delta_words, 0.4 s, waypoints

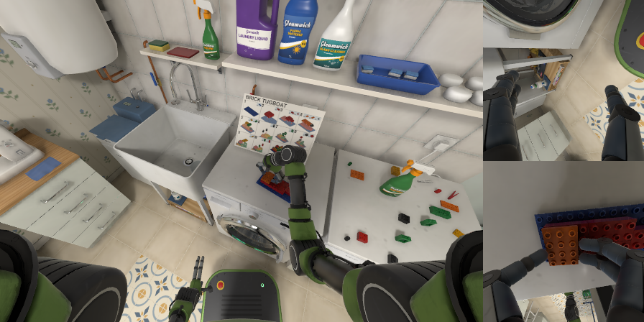R 135 708 459, -2 100 1, 81 2 -59, 42, tips 0 -30 130, 12 29 131, -12 29 131. L -220 1083 95, 0 69 72, 0 72 -69, 126, tips 0 75 145, 12 -74 147, -12 -74 147. Base. Head 0 52. Camera 1595, 0 78 62, 100 0 0

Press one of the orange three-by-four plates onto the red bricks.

R left 20 up 9 away 14 tipaway 2 ccw 1 tipleft 2 open 3t500498500i500502500m500502500 L right 0 B500500500
